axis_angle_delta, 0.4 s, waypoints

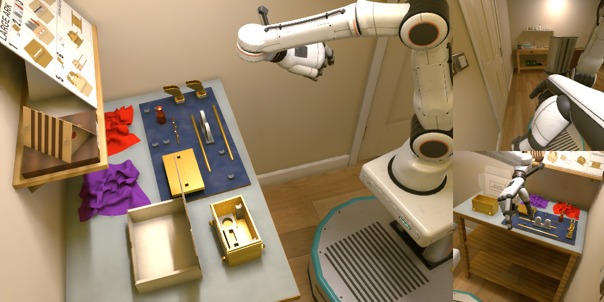R 211 -399 262, -40 -42 -81, -81 57 10, 79, tips 22 -2 176, 21 135 178, 8 62 105, -14 57 94, -30 55 85. Camera 885 507 1136, -25 -61 -76, -89 44 -6

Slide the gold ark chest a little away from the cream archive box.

position: 4.3 3.2 0.2; rotation: 0.57 -0.36 0.74 25.8; gripper: 7.9; thumb: 0.0 0.0 0.1; index: 0.0 0.0 0.0; middle: 0.0 0.0 0.1; ring: 0.0 0.0 0.0; little: 0.1 -0.1 0.1
